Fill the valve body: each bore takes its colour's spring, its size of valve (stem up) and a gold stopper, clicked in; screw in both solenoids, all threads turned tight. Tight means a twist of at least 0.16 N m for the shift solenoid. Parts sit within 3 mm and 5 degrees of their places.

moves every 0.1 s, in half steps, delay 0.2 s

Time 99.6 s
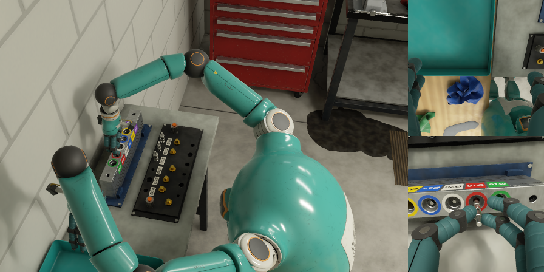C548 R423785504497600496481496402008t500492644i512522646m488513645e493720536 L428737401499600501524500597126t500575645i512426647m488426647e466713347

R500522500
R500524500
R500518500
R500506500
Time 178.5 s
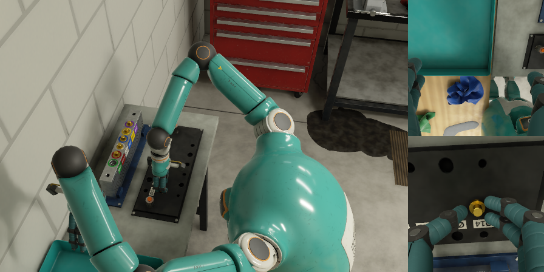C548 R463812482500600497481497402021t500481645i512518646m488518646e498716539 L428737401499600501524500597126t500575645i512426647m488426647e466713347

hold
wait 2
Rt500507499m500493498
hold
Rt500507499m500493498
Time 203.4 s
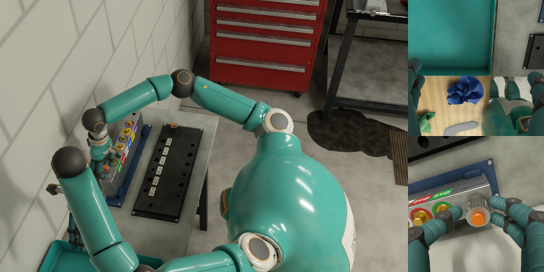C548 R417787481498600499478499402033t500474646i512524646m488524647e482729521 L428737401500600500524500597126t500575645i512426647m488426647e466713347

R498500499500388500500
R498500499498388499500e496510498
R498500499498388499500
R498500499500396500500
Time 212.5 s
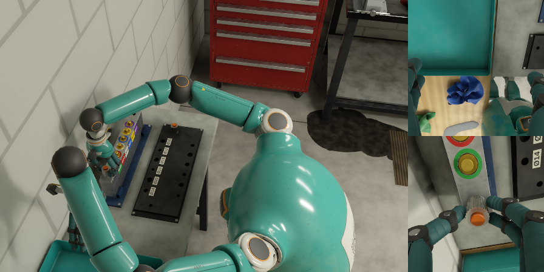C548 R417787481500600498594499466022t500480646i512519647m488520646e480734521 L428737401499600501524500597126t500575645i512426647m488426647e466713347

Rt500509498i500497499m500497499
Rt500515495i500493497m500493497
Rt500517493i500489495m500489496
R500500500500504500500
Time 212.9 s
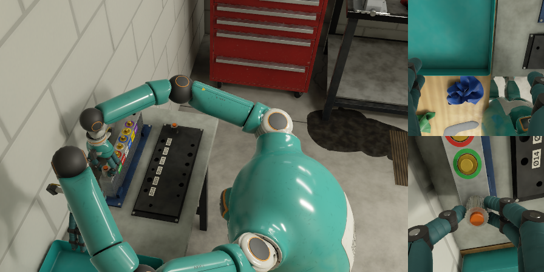C548 R417787481500600498594499466021t500481646i512518647m488519647e480734521 L428737401499600501524500597126t500575645i512426647m488426647e466713347

R502500501500522500500i500488496m500488496e503488499
R503498499500546500500
R503498499500576500500
R502498501500600500500i500489496
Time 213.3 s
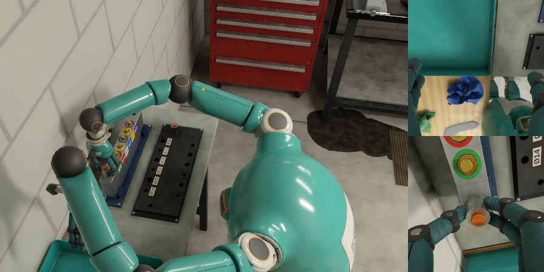C548 R417787481500600498587499451019t500482645i512517646m488519646e481733520 L428737401499600501524500597126t500575645i512426647m488426647e466713347

R502498501500610500500e504488502
R503498499502612501500
R503500499502614501500e503484497
R503498499500614500500
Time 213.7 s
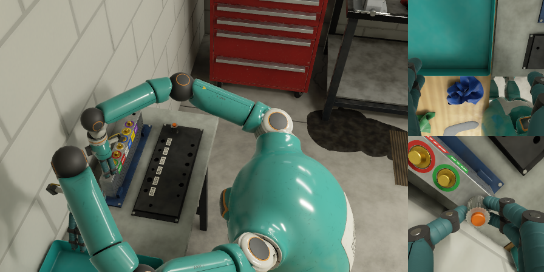C548 R417787481499600499527499404019t500482645i512517646m488518646e482731521 L428737401500600500524500597126t500575645i512426647m488426647e466713347

R501498498500612500500e503484493
R501500498500612500500
R501498498502614501500
R500498500500614500500e502484490
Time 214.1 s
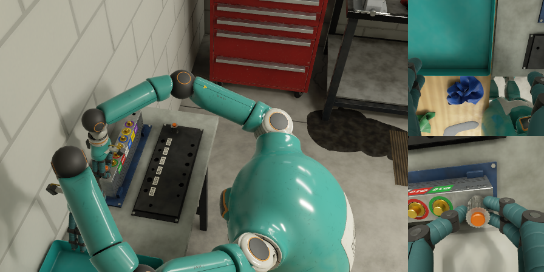C548 R418787481498600500456499410019t500482645i512517646m488518646e482728520 L428737401499600501524500597126t500575645i512426647m488426647e466713347

R500498500500612500500
R500498500502612501500
R500498500502614501500e502484486
R500498500500612500500
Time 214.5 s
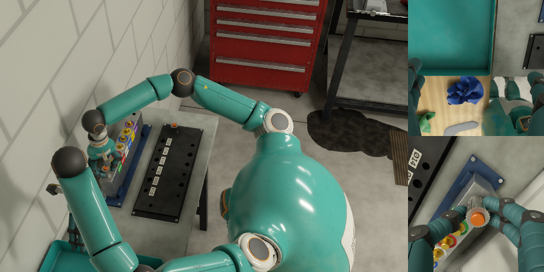C548 R418787480499600501404499473019t500482645i512517646m488519646e483725518 L428737401500600501524500597126t500575645i512426647m488426647e466713347

R500500500500612500500
R499498502500612500500e498488484
R499498502500612500500
R499498502500612500500e500486485
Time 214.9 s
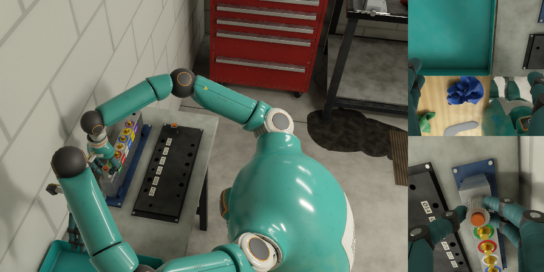C548 R417788480500600501415499553019t500482645i512517646m488519646e483722515 L428737401500600501524500597126t500575645i512426647m488426647e466713347

R499498502501614498500
R499498502501612498500
R501498503502612501500e504486486 Le500502500
R501498503502612501500
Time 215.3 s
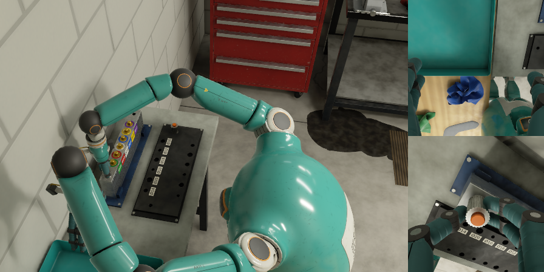C548 R417788480502600501483500598019t500482645i512517646m488518646e483721512 L428737401499600501524500597126t500575645i512426647m488426647e467712347

R501498503500614500500e503486488
R501498503500604500500
R502498501500566500500
hold
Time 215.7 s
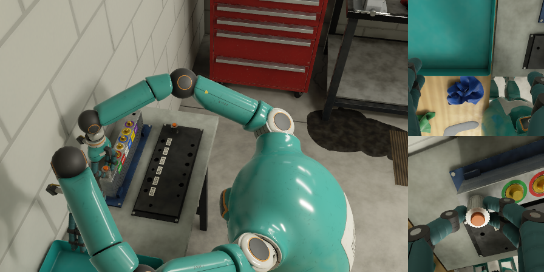C548 R417788480501600499568500573019t500482645i512517646m488518646e484718509 L428737401499600501524500597126t500575645i512426647m488426647e467712347

R502498501501504498500
hold
hold
Rt500512496i500492497m500491497
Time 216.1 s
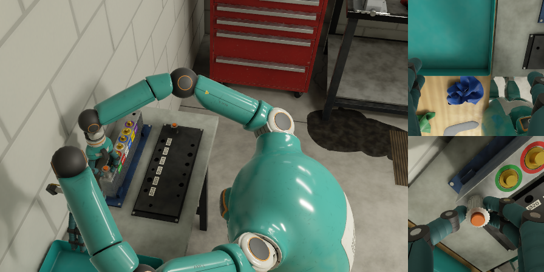C548 R417788480502600499575499566019t500482645i512517646m488518646e484718509 L428737401500600501524500597126t500575645i512426647m488426647e467713347

Rt500504499i500497499m500497499
R503498499500498500500t500499500i500501500m500501500
R503500499500494500500t500498500i500502500m500502500
R503500499500476500500t500497499i500504500m500504500
R501500498500454500500t500497499i500504500m500505500e497504501
R500500500500424500500t500496500i500506500m500504500
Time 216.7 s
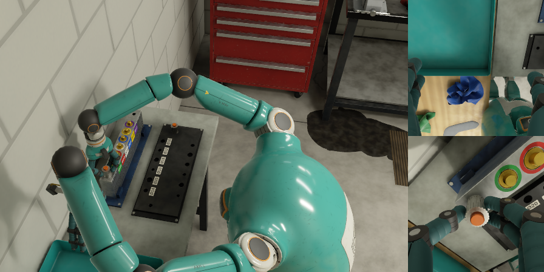C548 R417787480502600500573499569023t500479646i512519647m488520646e484718509 L428737401499600501524500597126t500575645i512426647m488426647e467712347

R500500500500400500500i500504500e498510510
R502500501498390499500
R503500499498388499500e497510512
R503500499500388500500
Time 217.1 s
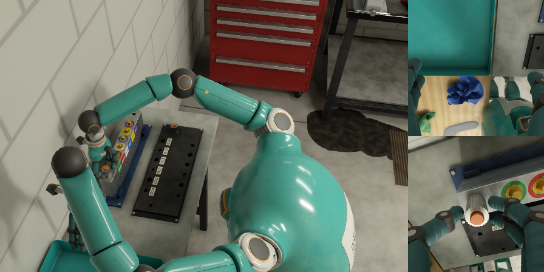C548 R417787480502600501520499598032t500475646i512524647m488524646e483720511 L428737401500600501524500597126t500575645i512426647m488426647e466713347

R503500499500388500500
R502502501498388499500e497508512
R499498502498388499500
R502500501500388500500
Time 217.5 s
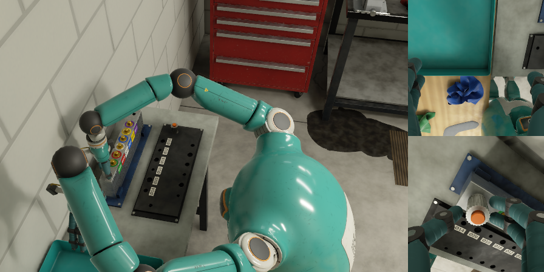C548 R418788480501600502441499581033t500475646i512524647m488524646e483722514 L428737401500600501524500597126t500575645i512426647m488426647e467713347

R502500501500388500500
R499500502498388499500e498510510
R499500502498388499500
R499500502500388500500
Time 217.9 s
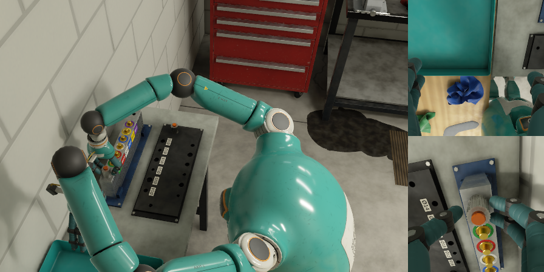C548 R418787480499600502401499511033t500475646i512524647m488524646e483725517 L428737401499600501524500597126t500575645i512426647m488426647e466713347

R501500503500388500500e500510511
R501500503500388500500
R497498501498388499500
R497504501498388499500e497516507
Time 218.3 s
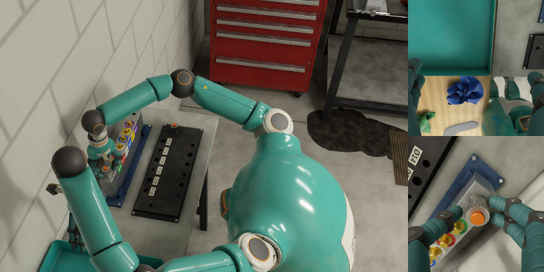C548 R418787481498600501425499433033t500475646i512524647m488524646e482727520 L428736401499600501524500597126t500575645i512426647m488426647e467712347

R497502501500388500500
R500498500500388500500
R500500500500388500500e497508501
R498500499500388500500
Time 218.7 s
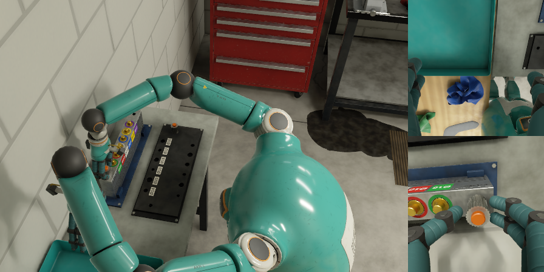C548 R417787481499600499499499400033t500475646i512524647m488524646e482731521 L428737401500600501524500597126t500575645i512426647m488426647e466713347

R498500499500388500500
R498500499498386499500
R498500499498396499500e497508497
R500500500500434500500
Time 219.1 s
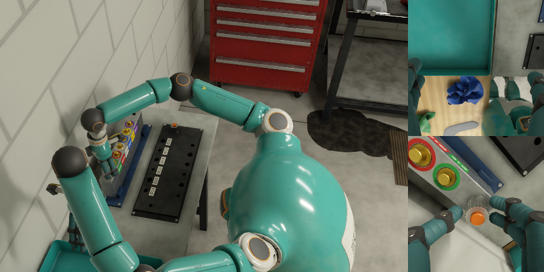C548 R417788481500600499573499432033t500475646i512524647m488524646e481733521 L428737401499600501524500597126t500575645i512426647m488426647e467713347

hold
R501502498500496500500
hold
Rt500505500i500496500m500496500
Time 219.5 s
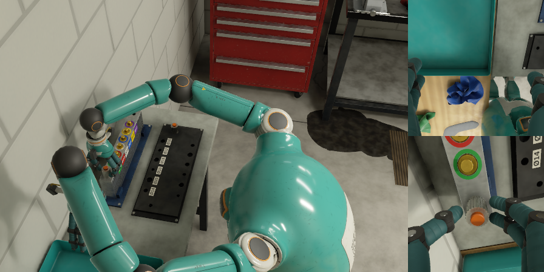C548 R417787481500600498594499466033t500475646i512524647m488524646e481734521 L428737401500600501524500597126t500575645i512426647m488426647e467712347

Ri500495500m500495500
Rt500505500i500495500
Rt500505500i500495500m500495500
Rt500501500i500495500m500495500
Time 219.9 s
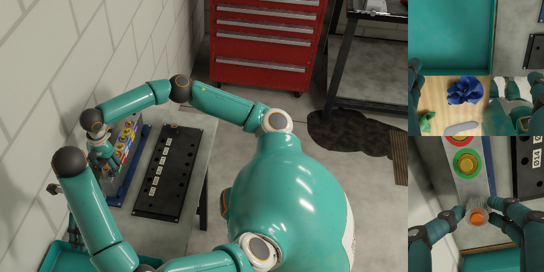C548 R417788481500600498594499466024t500479646i512520647m488520646e481734520 L428737401500600501524500597126t500575645i512426647m488426647e467712347

Ri500495500m500495500
Rt500509497i500494498m500494498
Rt500526488i500483493m500483493
Rt500539476i500472486m500472486
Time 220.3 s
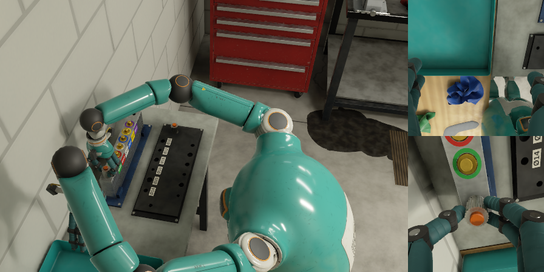C548 R417787481500600498594499466021t500479646i512517647m488517647e481734520 L428737401499600501524500597126t500575645i512426647m488426647e467712347

Rt500542472i500469483m500468483
R500498500500504500500i500469483
R502498501500522500500
R502498501500546500500i500469483m500467482
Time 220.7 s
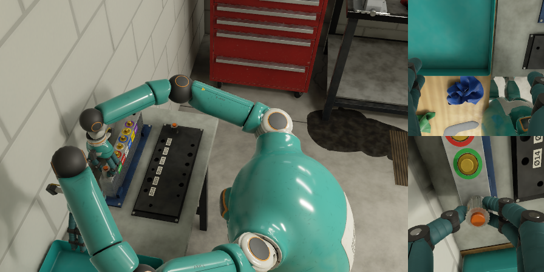C548 R417788481501600498593499463017t500483645i512516646m488517646e481734520 L428737401500600501524500597126t500575645i512426647m488426647e467712347

R502498501502578501500
R502498501502604501500e507484503
R502498501502616501500
R502498501502616501500
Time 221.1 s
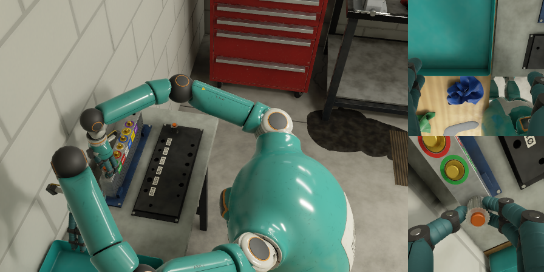C548 R417788481500600498562499422017t500483645i512516646m488517646e481732521 L428737401500600501524500597126t500575645i512426647m488426647e467712347

R502498501502618501500e503484497
R503498499500618500500
R503498499500618500500e503480493
R501498498502618501500
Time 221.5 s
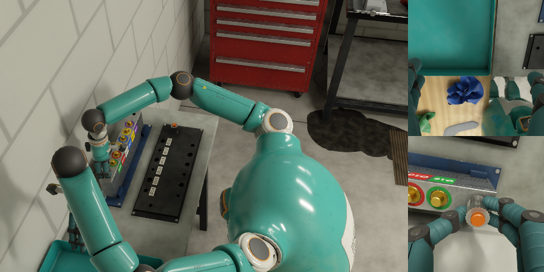C548 R417788481499600499470499405017t500483645i512516646m488517646e482730521 L428737401500600501524500597126t500575645i512426647m488426647e466713347

R501498498502618501500
R500498500500618500500e499484487
R500498500501618498500
R500498500503618499500
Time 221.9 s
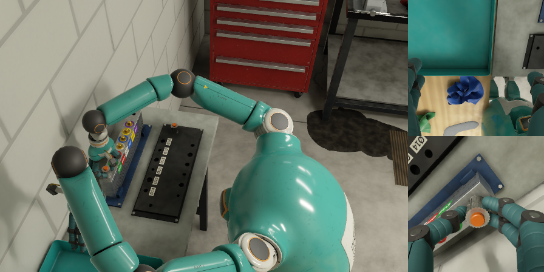C548 R418788480499600500407499462017t500483645i512516646m488517646e483726519 L428737401500600500524500597126t500575645i512426647m488426647e466713347

R500498500502616501500e502484486
R500498500500616500500
R500498500500618500500
R499498502501618498500e501488483
